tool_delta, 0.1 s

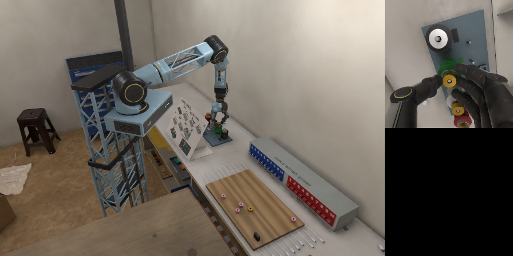R 174 1047 1744, -1 100 0, -99 -1 -15, 24, tips 0 -24 176, 30 19 177, 0 24 178, -30 17 177. Base. Camera 1156, -1 53 85, 100 2 0

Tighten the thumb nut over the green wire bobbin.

R503500500499500551485t500509497i500501500m500493498r500500500 B500500500
